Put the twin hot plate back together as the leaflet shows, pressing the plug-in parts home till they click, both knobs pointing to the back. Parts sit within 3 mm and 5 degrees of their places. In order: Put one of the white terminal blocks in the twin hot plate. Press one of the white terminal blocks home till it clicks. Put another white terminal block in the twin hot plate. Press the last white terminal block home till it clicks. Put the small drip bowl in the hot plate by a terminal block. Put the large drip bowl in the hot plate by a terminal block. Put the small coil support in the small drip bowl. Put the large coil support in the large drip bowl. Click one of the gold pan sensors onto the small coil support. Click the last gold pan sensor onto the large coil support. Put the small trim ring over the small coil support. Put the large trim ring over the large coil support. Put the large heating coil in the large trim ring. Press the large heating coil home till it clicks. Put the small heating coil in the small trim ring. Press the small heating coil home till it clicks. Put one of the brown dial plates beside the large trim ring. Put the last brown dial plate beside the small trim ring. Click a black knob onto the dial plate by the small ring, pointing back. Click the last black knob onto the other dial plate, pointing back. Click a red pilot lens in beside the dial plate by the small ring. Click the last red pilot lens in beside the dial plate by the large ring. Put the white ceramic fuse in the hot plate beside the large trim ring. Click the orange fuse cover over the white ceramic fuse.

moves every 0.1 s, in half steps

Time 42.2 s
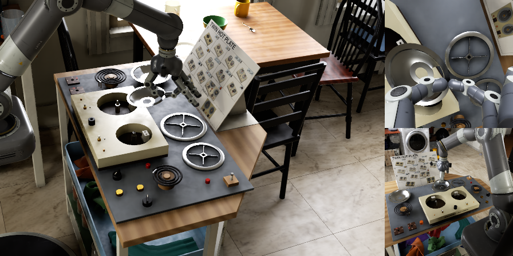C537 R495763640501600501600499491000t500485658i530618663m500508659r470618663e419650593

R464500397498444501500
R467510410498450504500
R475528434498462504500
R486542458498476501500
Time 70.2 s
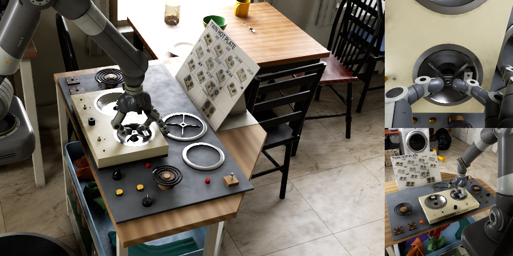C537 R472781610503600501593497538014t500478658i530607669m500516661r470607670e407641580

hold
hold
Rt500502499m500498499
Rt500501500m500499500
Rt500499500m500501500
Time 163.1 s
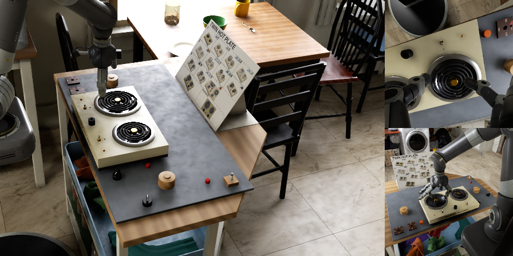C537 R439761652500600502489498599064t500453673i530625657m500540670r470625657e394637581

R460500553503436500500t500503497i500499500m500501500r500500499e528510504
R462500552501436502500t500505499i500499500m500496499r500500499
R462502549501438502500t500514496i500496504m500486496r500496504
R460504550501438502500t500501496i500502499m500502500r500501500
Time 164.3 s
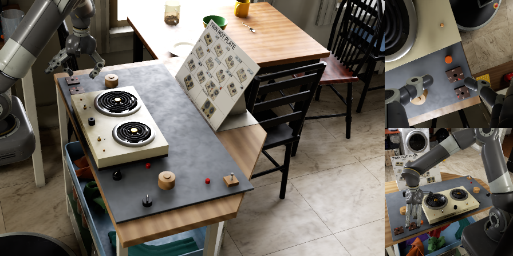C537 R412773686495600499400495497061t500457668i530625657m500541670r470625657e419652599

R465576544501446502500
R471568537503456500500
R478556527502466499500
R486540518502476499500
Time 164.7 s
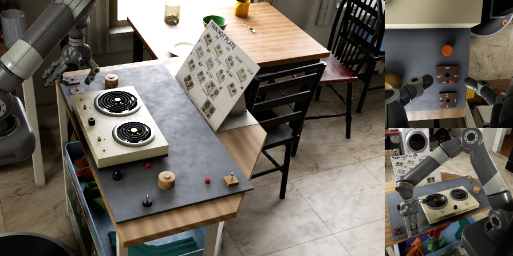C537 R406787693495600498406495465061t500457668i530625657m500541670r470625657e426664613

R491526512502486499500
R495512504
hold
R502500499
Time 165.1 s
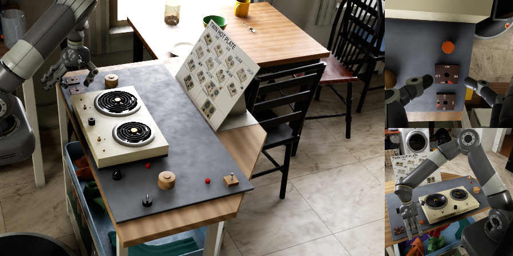C537 R405789694496600498408496462061t500457668i530625657m500541670r470625657e426666615

hold
hold
hold
R500510500500500503500
R500522500
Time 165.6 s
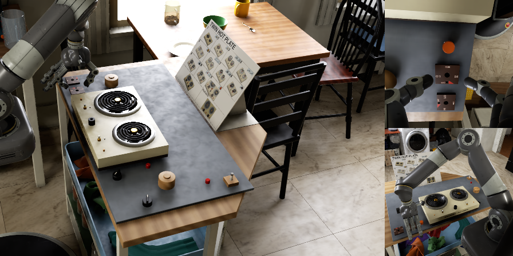C537 R406790694495600498408495462061t500457668i530625657m500541670r470625657e427667615

R500522500
R499516498
R499512498
R500510500e507508502
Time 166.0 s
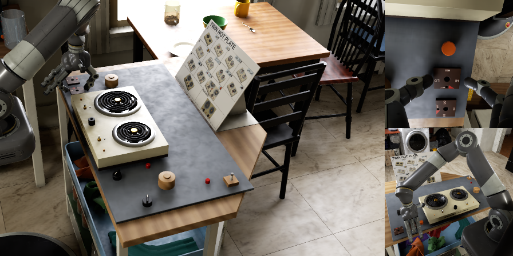C537 R405794694495600498408494462061t500457668i530625657m500541670r470625657e428669617

R500510500e507508502
R500512500e505508504
R500514500e505510504
R499516498t500501499m500496494
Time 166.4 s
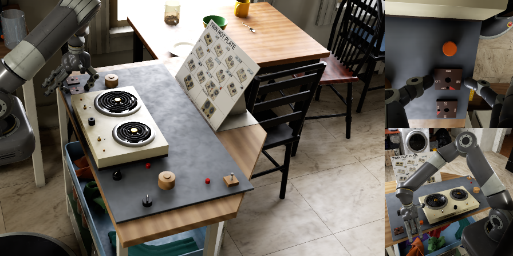C537 R406795695496600499408496462059t500459666i530625657m500541670r470625657e428669617

R497516500t500504493m500495492
Rm500496493
Rm500496495
Rt500502498m500496498
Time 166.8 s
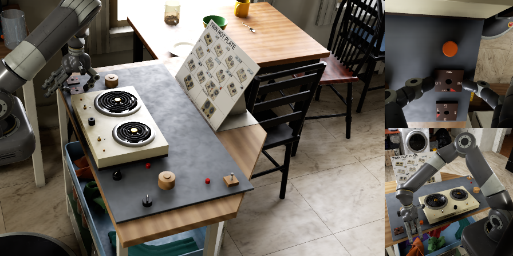C537 R406797695496600498408495462050t500462659i530625657m500535661r470625657e429670618

Rt500501501m500499500
Rt500499506i500499501m500498500r500498502
Rt500500506i500496504m500496500r500493506
Rt500501504i500494505m500495498r500493506
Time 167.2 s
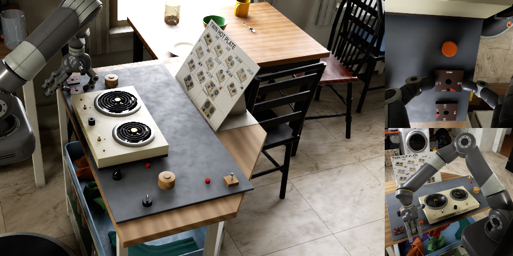C537 R406796695495600498408495462048t500462662i530623658m500533661r470622659e429670618

Rt500503499i500494505r500492506
R499504498i500494505m500495497r500492506
R499502498t500505495i500492506m500492497r500492506
Rt500506496r500492505
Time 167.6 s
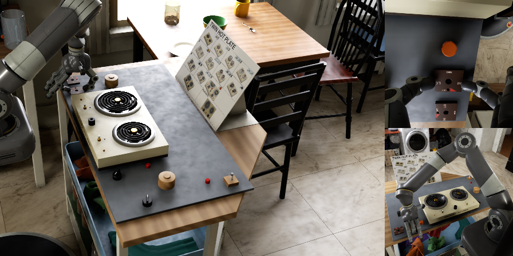C537 R405797695495600498408495462047t500463661i530615665m500533660r470612667e429670618

R500498500i500494504m500491497r500492505
Ri500493504r500492505
R500496500i500493505r500492505
R502492499i500492504
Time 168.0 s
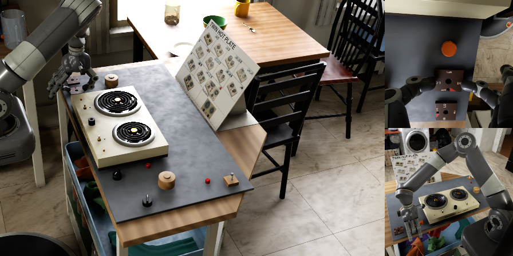C537 R405796694495600498408494462046t500463659i530607671m500533661r470603673e429670618

R502478499
R500466500i500499501
R498470501i500495502r500499500
R500482500i500496502
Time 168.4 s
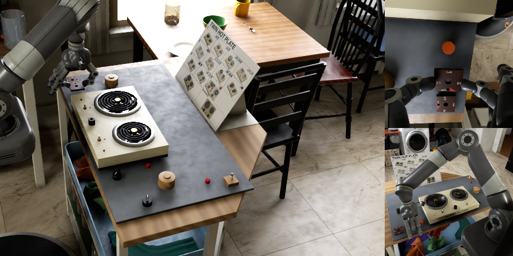C537 R406790694495600498408495462046t500463659i530602674m500533660r470599675e428667615

R500492500i500500499r500499500
Ri500498500r500497501
hold
Ri500495502r500497501
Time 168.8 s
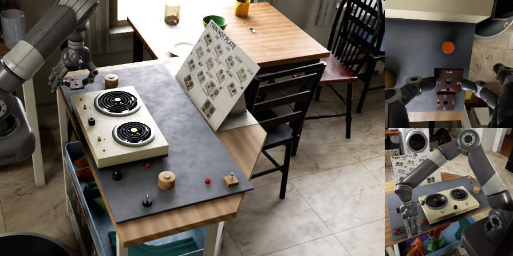C537 R405789694495600498408494462046t500463659i530596675m500533660r470596676e427667615

R502498499500502500500
R504484489500510500500
R507468477500520500500
R514452459500534500500
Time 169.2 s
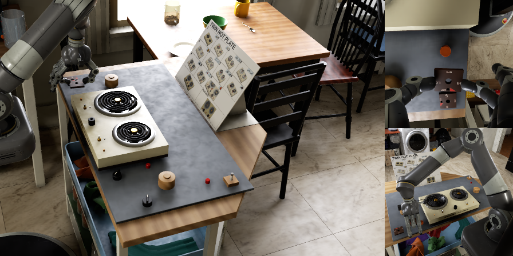C537 R407785691495600499404495472046t500463659i530595676m500533660r470594676e426663611

R519440445499546498500
R520436437499554498500
R522438433500560500500
R524454429500562500500
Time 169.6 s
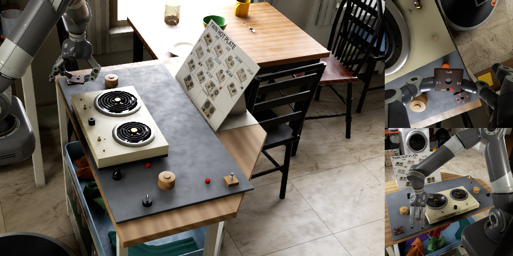C537 R412771677496600502401496515046t500463659i530594676m500533660r470594676e417650595

R524472429497560500500e451458439
R524484432497560500500
R524488432498560501500
R522492430498560501500
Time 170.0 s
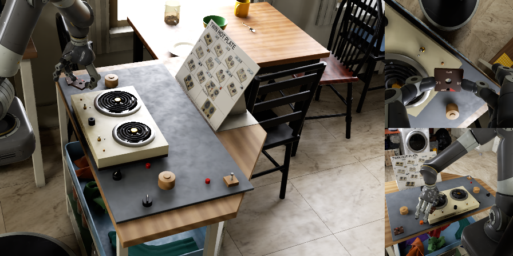C537 R417768662497600503419496558046t500463659i530594676m500533660r470594676e404641583

R522496430497560500500
R522500436497556500500
R519506443498550501500
R517520452497540500500
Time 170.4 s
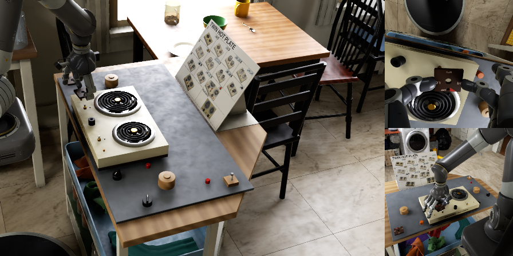C537 R421769648498600503449496586046t500463659i530594676m500533660r470594676e391636578

R512528463497532500500
R506528478498520501500t500506497m500492498
R503524488500510500500
hold
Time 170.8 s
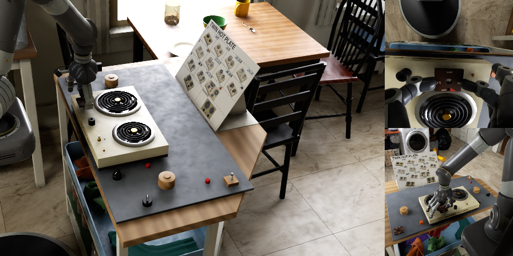C537 R423774644498600503461497592046t500464659i530594676m500533661r470594676e393636578

R500502500
hold
hold
R503504500t500504499
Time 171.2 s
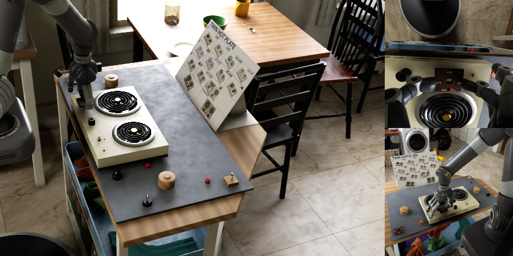C537 R423774644498600503461497592046t500464659i530594676m500533661r470594676e393636579

R501508502500502500500t500503499m500493498
R500510500i500502499m500494498r500502499
R500512500t500502499i500504498m500495498r500504498
R500514500i500507497r500507497
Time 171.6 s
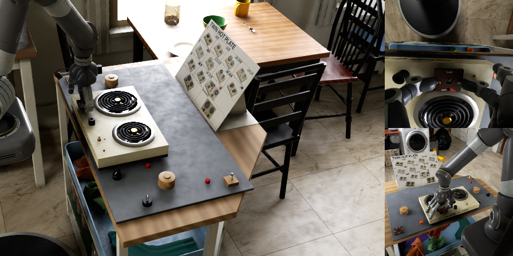C537 R423777644498600503462497592046t500464659i530597675m500533661r470597675e396637579

R500516500i500508496r500508496
R500516500t500502500i500508496m500496499r500508496
R499516498i500507496r500507496
R500512497t500501500i500506497r500506497
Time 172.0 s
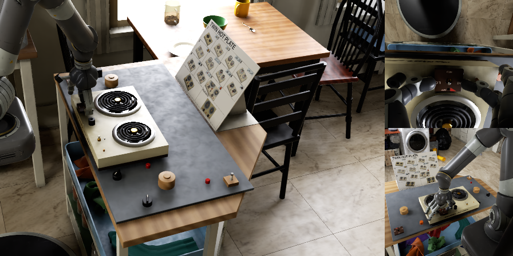C537 R423781644498600502462497592046t500464659i530606670m500533661r470606670e399638580

R500506500i500504497r500505497
R500502500i500503498
Ri500503498r500502498
Rm500497499r500502499
Rr500502499
hold
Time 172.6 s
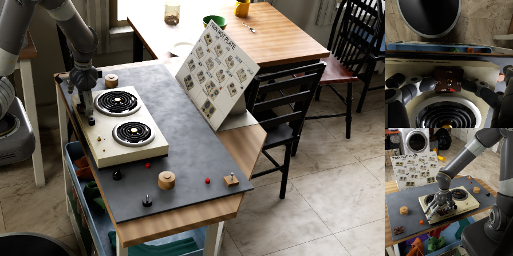C537 R423781644498600503462497592047t500463659i530611667m500533661r470611668e400639580

Rm500499500r500499500
Rt500499501i500499500m500501500r500498501
Rt500498503m500502500
R500498500t500497504m500502500
R500482500t500497505m500504502
R500460500t500495508i500505497m500508509r500504497
R500442500t500498504i500508495m500506509r500509494
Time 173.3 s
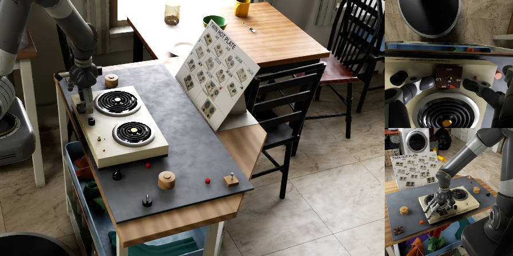C537 R423777644498600503462497592056t500459665i530611667m500538665r470611667e395637579

R500434503i500509494r500511492
R495428514t500500499i500508493r500508493
R490424530t500500499i500506495m500499500r500505495
R481436555
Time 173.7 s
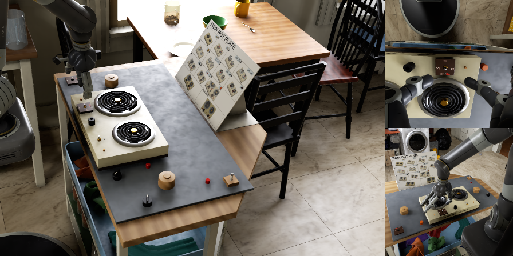C537 R422761647499600503462497592061t500457668i530622659m500541670r470622659e377633580

R473454573t500499500i500503498r500503498e533504500
R472482582501498502500e578512501
R473502583e602522513
R471512585e594528531
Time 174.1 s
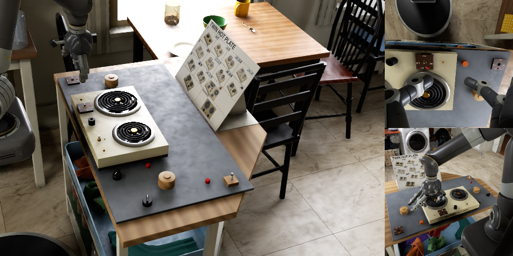C537 R416756664498600503461497592061t500457668i530625657m500541670r470625657e391636581

R470516586e573530547
R467520585e560532560
R468530587e554536567
R469540589
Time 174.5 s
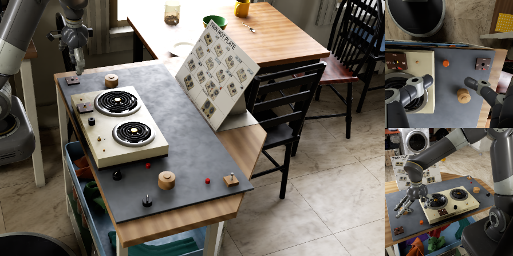C537 R409761683498600502461497592061t500457668i530625657m500541670r470625657e406644595

R469546589504498499500
R469546589
R470548586
R472550582
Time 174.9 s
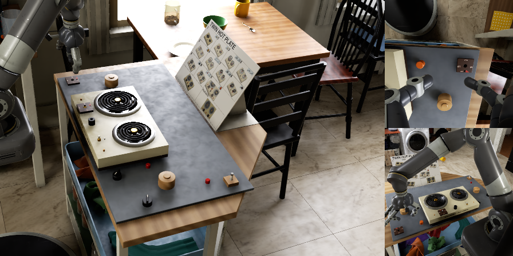C537 R402771702498600503461497592061t500457668i530625657m500541670r470625657e413655614

R474554575
R481554557
R491554527
R499550506
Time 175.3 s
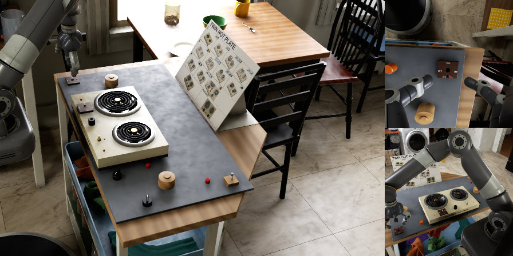C537 R397784715498600503461497592061t500457668i530625657m500541670r470625657e414665628

R503536498
R502522499e512512503
R500510500e512508499
Re503500498
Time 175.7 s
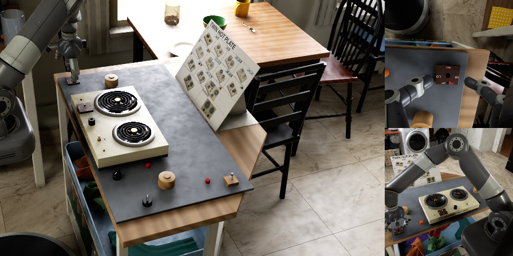C537 R398790715498600504461496592061t500457668i530625657m500541670r470625657e416668630

hold
hold
R502510499501502502500
R502522499501504502500
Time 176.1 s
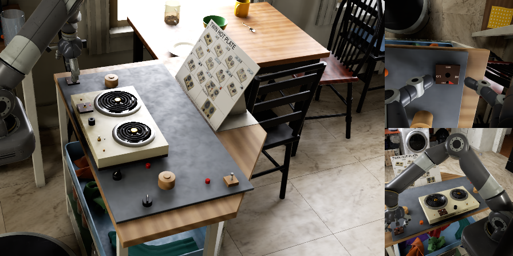C537 R398790715498600505461495592061t500457668i530625657m500541670r470625657e416668630

R500522500
R498516501
R500512500
R500510500
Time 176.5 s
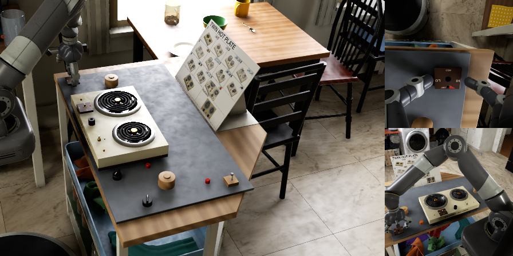C537 R398794715498600505462495592061t500457668i530625657m500541670r470625657e416670631

R500508500
R500512500
R500516500
R501518502t500502498m500496494
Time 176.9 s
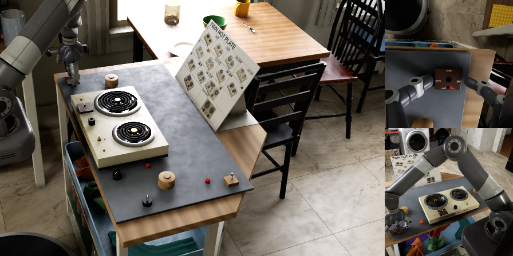C537 R398795714498600504462496593061t500457666i530625657m500541670r470625657e416670632

Rt500505493m500495492
R500516503m500496493
Rm500496495
Rt500503498m500495497
